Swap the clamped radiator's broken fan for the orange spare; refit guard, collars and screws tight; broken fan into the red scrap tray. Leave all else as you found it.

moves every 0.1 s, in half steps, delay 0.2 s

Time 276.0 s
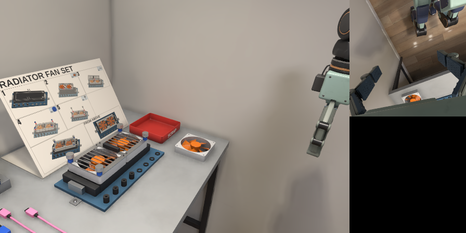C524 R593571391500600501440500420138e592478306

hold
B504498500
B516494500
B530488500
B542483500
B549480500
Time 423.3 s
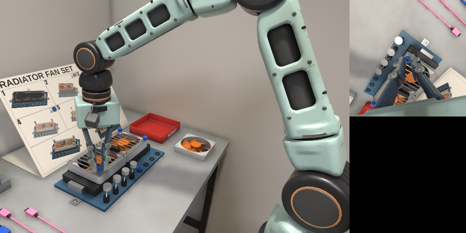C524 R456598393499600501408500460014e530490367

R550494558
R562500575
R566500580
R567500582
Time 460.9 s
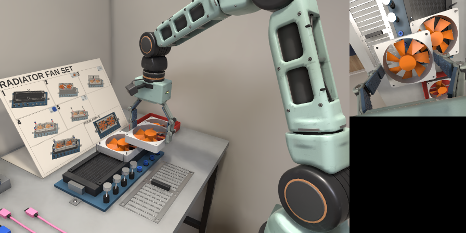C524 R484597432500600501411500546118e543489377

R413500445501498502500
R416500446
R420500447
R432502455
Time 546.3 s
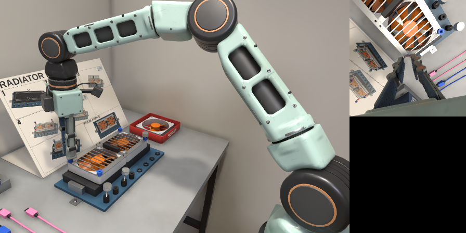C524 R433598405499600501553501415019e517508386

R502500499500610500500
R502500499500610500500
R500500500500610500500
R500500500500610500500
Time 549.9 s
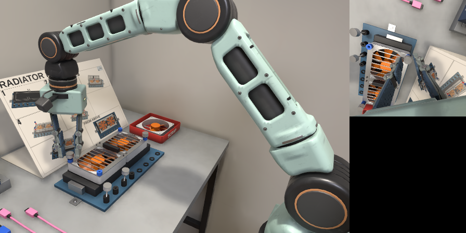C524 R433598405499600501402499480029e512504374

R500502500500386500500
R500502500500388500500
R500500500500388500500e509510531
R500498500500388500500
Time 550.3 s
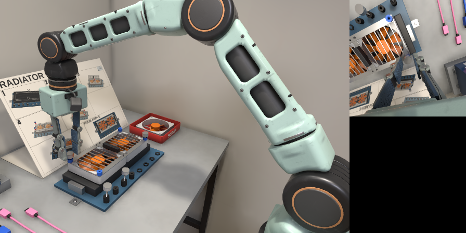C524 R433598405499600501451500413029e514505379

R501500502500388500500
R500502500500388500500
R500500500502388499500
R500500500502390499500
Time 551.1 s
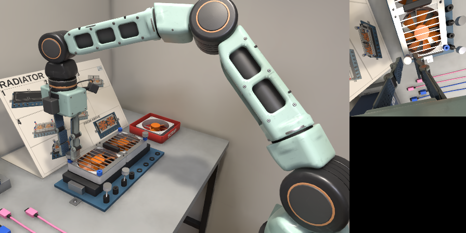C524 R433598405499600501593501464029e518510389

R500500500500388500500
R499500498502388499500
R500502500502390499500
R500500500500388500500
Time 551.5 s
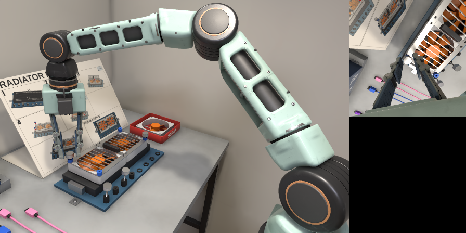C524 R433598405499600501588500547029e519514395

R500500500500396500500e505522524
R500500500500436500500
hold
R500500500
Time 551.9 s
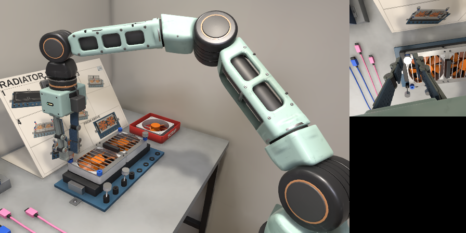C524 R433598405499600501526499597029e520518399

hold
R500500500500502500483
R500500500500508500500
R500500500500520500500
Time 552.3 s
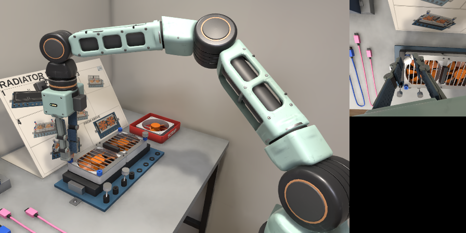C524 R433598405499600501516499599029e520518400

R500500500500558500500
R500500500500594500500
R500500500500608500492
R500500500498612501500
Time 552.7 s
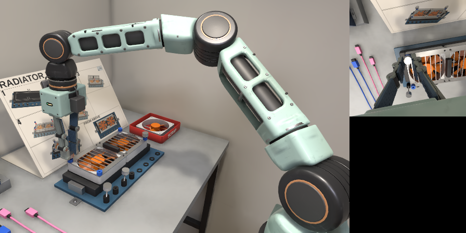C524 R433598405499600501546499589019e520517399

R500500500498614501500e496486482
R500500500500612500500
R500500500500612500500
R500500500500612500500
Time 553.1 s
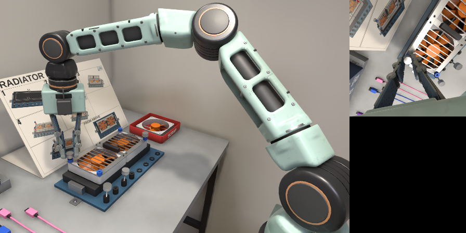C524 R433598405499600501597501524019e519513394

R500500500500612500500
R500500500500612500500
R500500500500610500500
R500500500500612500500e493492481
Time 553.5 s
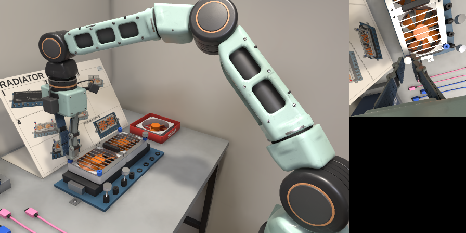C524 R433598405499600501582501442019e517510388

R500500500500612500500
R500500500500612500500
R500500500500610500500
R500500500500612500500
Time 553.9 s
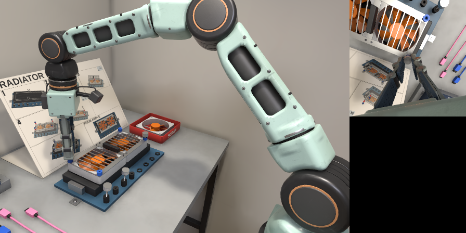C524 R433598405499600501510501401019e516507384

R500500500500612500500
R500500500498612501500
R500500500498612501500
R500500500500612500500
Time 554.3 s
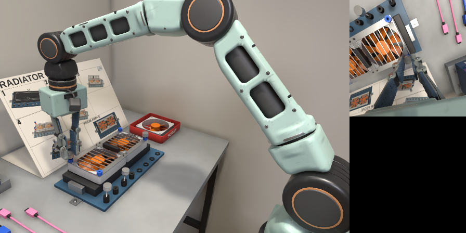C524 R433598405499600501432500427019e514505378

R500500500500610500500e494496483
R500500500500612500500
R500500500500612500500
R500500500500612500500
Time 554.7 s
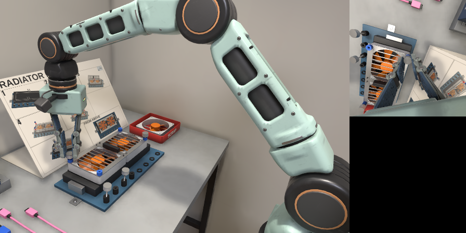C524 R433598405499600501400499503019e511505373

R500500500500612500500
R500500500500614500500
R500500500500612500500
R500500500500612500500
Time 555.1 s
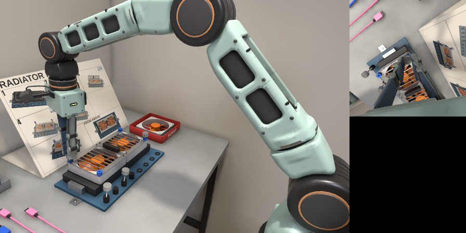C524 R433598405499600500437499577019e509504368

R500500500500612500500
R500500500500604500500
R500500500500564500500
R500500500499522498500
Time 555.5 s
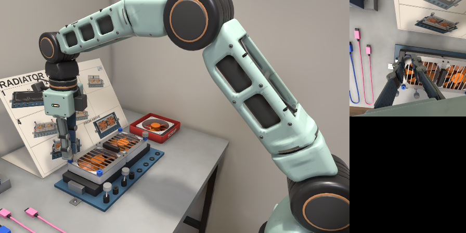C524 R433598405499600501516500599019e507504363

hold
R500500500500500500500
hold
hold
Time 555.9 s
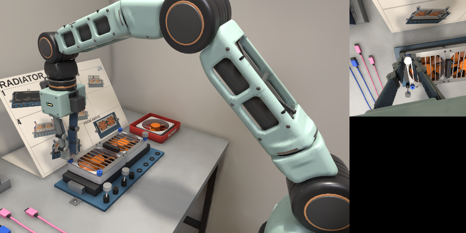C524 R433598405500600500535500594019e506505361

R500500500500492500510e505498509
R500500500500478500500
R500500500500442500500
R500500500500406500500
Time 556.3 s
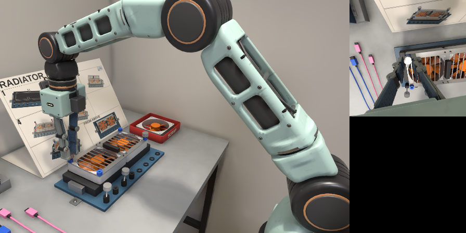C524 R433598405499600501531500595022e506505362

R500500500500390500500
R500500500500388500500
R500500500500390500500
R500500500500390500500
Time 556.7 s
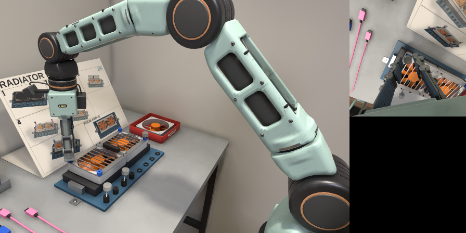C524 R433598405499600501462499593029e508504366

R500500500500388500500
R500500500500388500500
R500500500500388500500
R500500500500388500500
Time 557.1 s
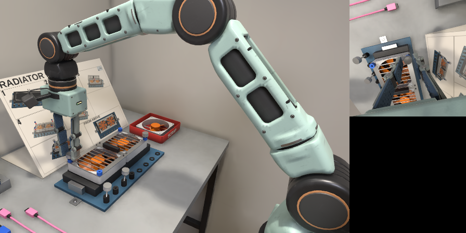C524 R433598405499600501405499532029e510504370

R500500500500390500500e513504529
R500500500500390500500
R501500502500388500500
R500500500500388500500
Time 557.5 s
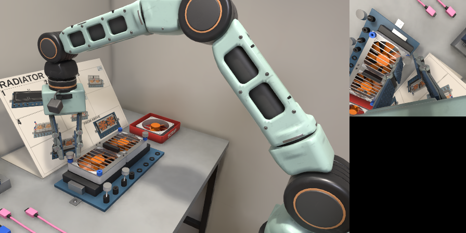C524 R433598405499600501413500450029e513505375

R500500500500388500500
R500500500500390500500
R500500500502390499500
R500500500502388499500
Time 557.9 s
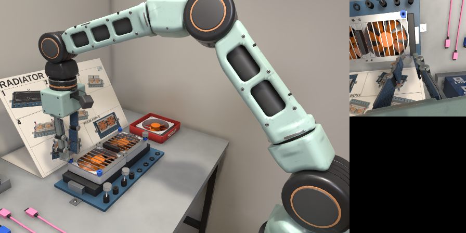C524 R433598405499600501481500402029e515506381

R500502500500388500500
R501502502500390500500e509516531
R500500500500388500500
R500500500500390500500
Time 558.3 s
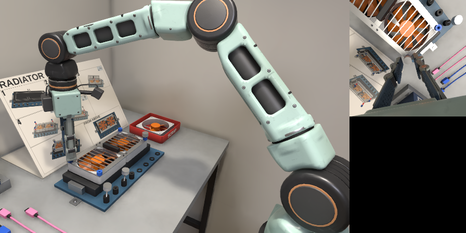C524 R433599405499600501562501421029e516508385

R500500500500388500500
R500500500500388500500
R500500500502388499500
R499500498502388499500
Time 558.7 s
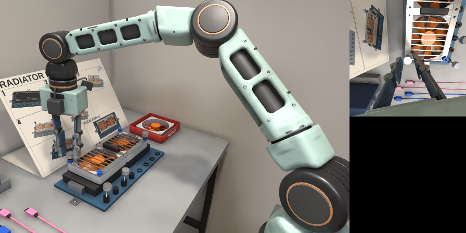C524 R433599405499600500600501495029e518511391

R499502498500388500500
R500500500500390500500e506522528
R501500502500390500500
R500500500500398500500
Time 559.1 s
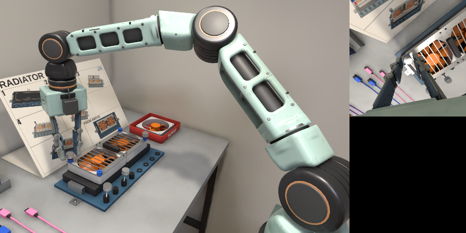C524 R433599405499600501569500572029e519514396

R500500500500436500500
hold
hold
hold
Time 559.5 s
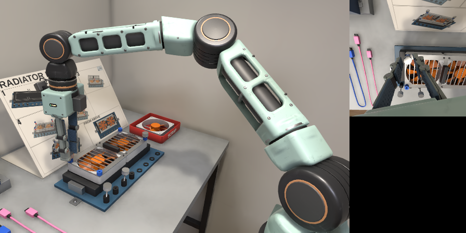C524 R433599405499600501516499599029e520518400

R500500500500508500483
R500500500500522500500
R499500498500558500500
R500500500500594500500
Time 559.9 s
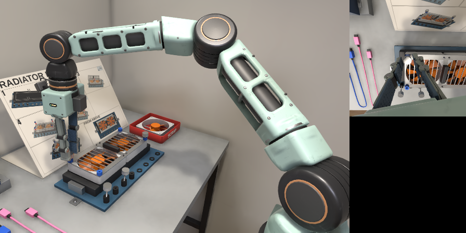C524 R433599405499600501521499598024e520518400

R500500500500608500500
R500500500500612500492e496484482
R500500500500612500500
R500500500500612500500
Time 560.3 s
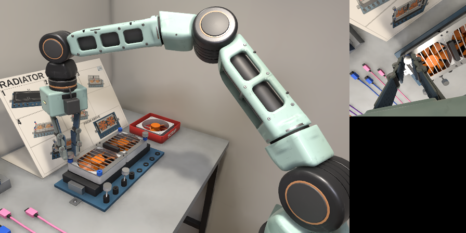C524 R433599405499600501578500562019e519515396

R500500500500612500500
R500500500500614500500
R500500500500610500500
R500500500500610500500
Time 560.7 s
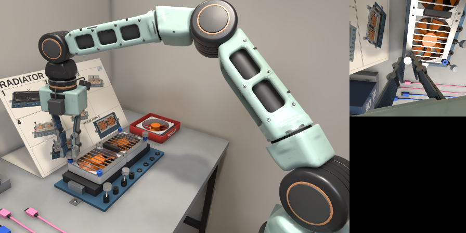C524 R433599405500600501598501481019e518511391

R500500500500612500500
R500500500500614500500e495490481
R500500500500610500500
R500500500500612500500
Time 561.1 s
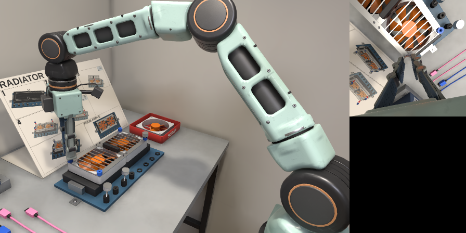C524 R433599405499600501550501413019e516508386

R500500500500612500500
R500500500500612500500
R500500500500612500500
R500500500500612500500
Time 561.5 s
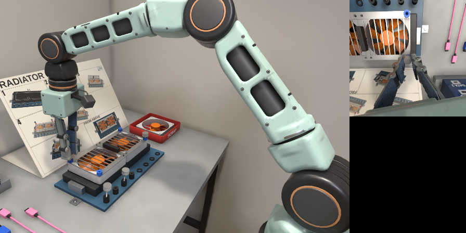C524 R433599405499600501468501405019e515506381

R500500500500610500500
R500500500500612500500
R500500500500612500500e494498483
R500500500500612500500
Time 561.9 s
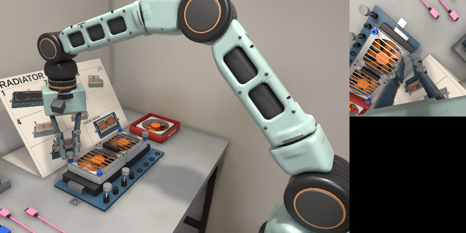C524 R433599405500600501408500462019e512505375

R500500500501610502500
R500500500501612502500
R500500500500614500500
R500500500500614500500
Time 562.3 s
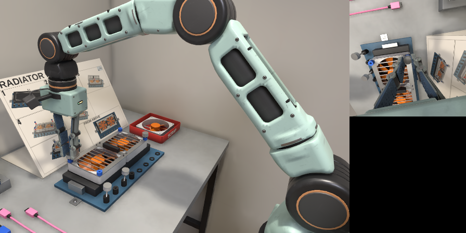C524 R433599405499600501410499544019e510504371

R500500500500612500500
R500500500500612500500
R500500500500610500500
R500500500500604500500
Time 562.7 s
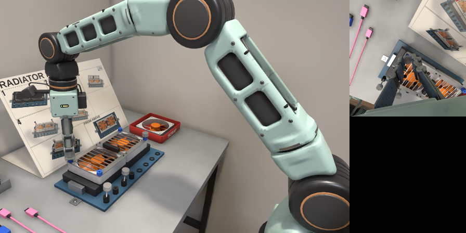C524 R433599405499600500475499597019e508504366

R500500500500566500500
hold
hold
hold
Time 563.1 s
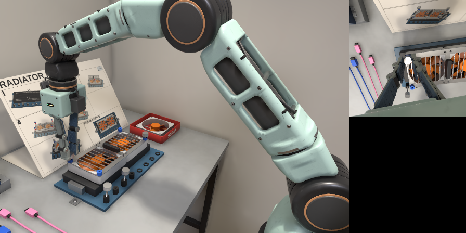C524 R433599405499600501535500594019e506505361

R500500500500492500510
R500500500500478500500e504500511
R500500500500442500500
R500500500500408500500
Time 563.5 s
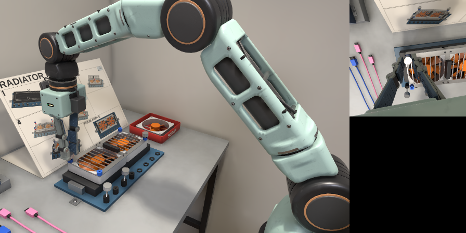C524 R433599405499600501530500595025e506505361

R500500500500392500500
R500500500500388500500
R500498500500388500500
R500500500500388500500
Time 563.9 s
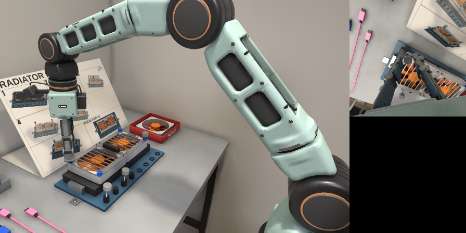C524 R433599405499600501463499593029e508504365

R500500500500388500500
R500500500500388500500
R500500500500390500500e511502528
R500500500500390500500
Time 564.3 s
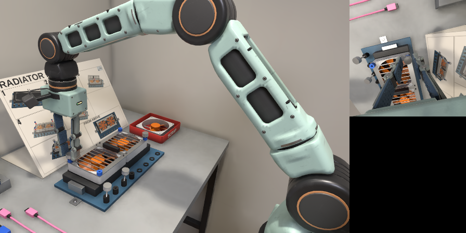C524 R433599405499600501405499532029e510504370

R501500502500388500500
R500502500500386500500
R500502500500388500500
R500500500502388499500
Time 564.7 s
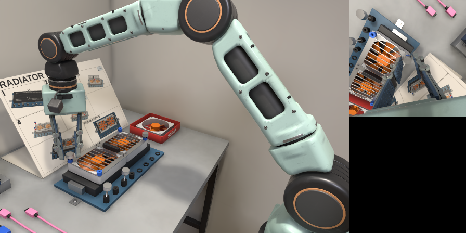C524 R433599405499600501413500450029e512505375

R500500500502388499500
R500500500500388500500
R501500502500388500500e511512530
R500500500500390500500
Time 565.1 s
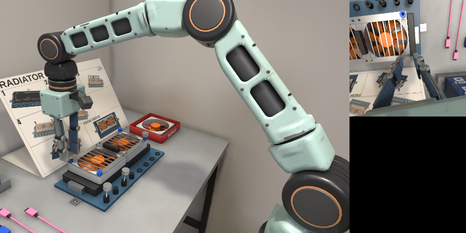C524 R433599405499600501481501402029e514506380

R500500500500388500500
R500500500500388500500
R500500500500388500500
R500502500500388500500
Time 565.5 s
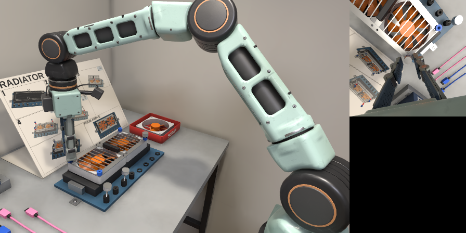C524 R433599405499600501561501421029e517508386

R500500500502388499500
R500500500502390499500
R500500500500390500500e507518529
R500500500500388500500
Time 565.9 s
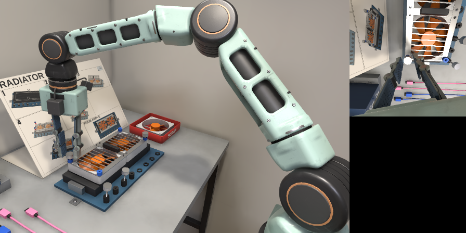C524 R433599405499600501600501495029e518511391

R500502500500388500500
R499502498500388500500
R500500500500388500500
R501500502500394500500
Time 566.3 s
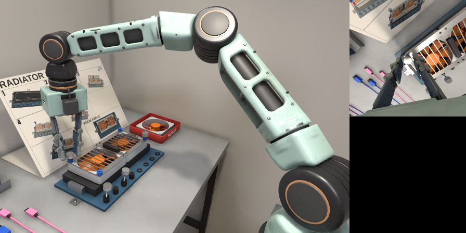C524 R433599405499600501570500571029e520515396

R500500500500436500500
R499500498500478500500
hold
hold
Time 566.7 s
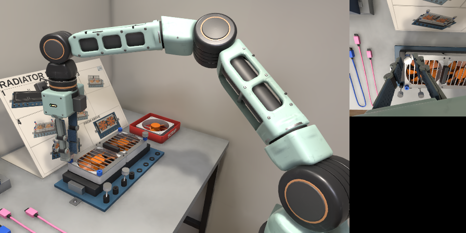C524 R433599405499600501516500599029e520518400

R500500500500508500483
R500500500500522500500e500502500
R500500500500558500500
R500500500500594500500
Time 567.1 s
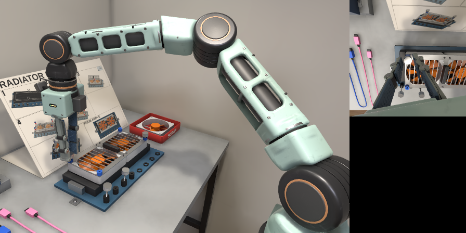C524 R433599405499600501520499598025e520518400

R500500500500610500500
R500500500500612500492
R500500500500612500500
R500500500500610500500e496486482
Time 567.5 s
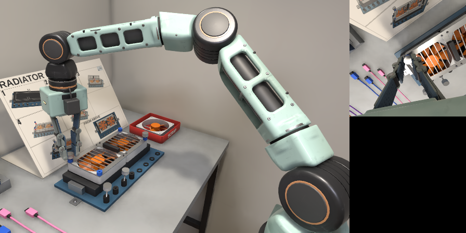C524 R433599405499600501579500561019e520515396

R500500500500614500500
R500500500500614500500
R500500500500612500500
R500500500500612500500
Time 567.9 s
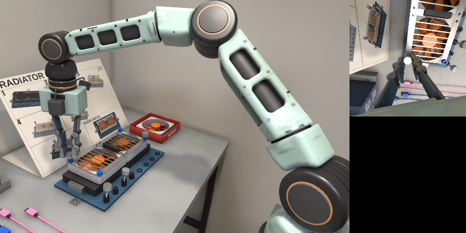C524 R433599405500600501598501481019e518512392

R500500500500612500500
R500500500500612500500
R500500500500614500500
R500500500500612500500e493492481
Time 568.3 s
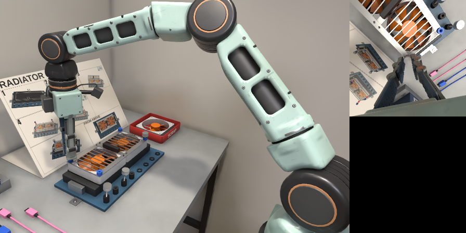C524 R433599405499600501551501414019e516508386

R500500500500612500500
R500500500500612500500
R500500500500610500500
R500500500500610500500
